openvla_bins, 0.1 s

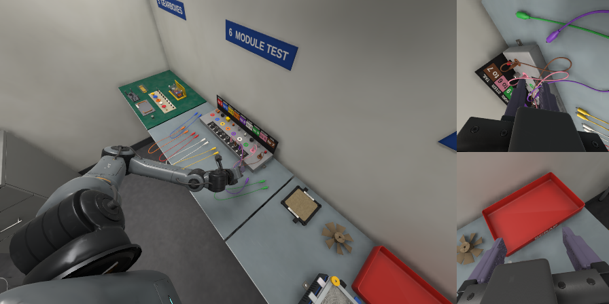R 501 509 343, 72 23 66, 27 78 -56, 94. L 58 89 767, 50 -11 86, -82 27 51, 25. Base. Head 50 55. Camera 799, 0 -58 -82

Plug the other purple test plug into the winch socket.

128 128 128 128 128 128 255 129 135 126 143 125 143 67 128 128 128 128 128
